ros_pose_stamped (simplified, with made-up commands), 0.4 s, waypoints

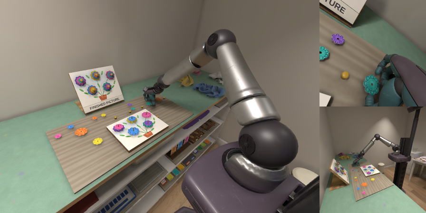R 713 -28 11, 0 0 -100, 100 10 0, 30, tips 15 16 107, 16 79 108, 6 43 74, -10 40 66, -22 40 59. Base. Camera -3 366 542, 69 -47 -56, -51 -86 9
pose: {position: {x: 0.7130, y: -0.0276, z: 0.0112}, orientation: {x: 0.672, y: 0.740, z: 0.000, w: 0.001}}
gripper: {position: 0.0303}
thumb: {thumb_x: 0.0154, thumb_y: 0.0157, thumb_z: 0.1071}
index: {index_x: 0.0158, index_y: 0.0786, index_z: 0.1079}
middle: {middle_x: 0.0062, middle_y: 0.0434, middle_z: 0.0744}
ring: {ring_x: -0.0097, ring_y: 0.0403, ring_z: 0.0663}
little: {little_x: -0.0216, little_y: 0.0395, little_z: 0.0595}
base: {forward: 0.0000, left: 0.0000, turn_left: 0.000}

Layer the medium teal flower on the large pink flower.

pose: {position: {x: 0.7130, y: -0.0280, z: 0.0086}, orientation: {x: 0.672, y: 0.740, z: 0.000, w: 0.001}}
gripper: {position: 0.0244}
thumb: {thumb_x: 0.0164, thumb_y: 0.0197, thumb_z: 0.1071}
index: {index_x: 0.0169, index_y: 0.0736, index_z: 0.1079}
middle: {middle_x: 0.0062, middle_y: 0.0434, middle_z: 0.0745}
ring: {ring_x: -0.0098, ring_y: 0.0404, ring_z: 0.0663}
little: {little_x: -0.0210, little_y: 0.0396, little_z: 0.0590}
base: {forward: -0.0001, left: -0.0002, turn_left: 0.000}
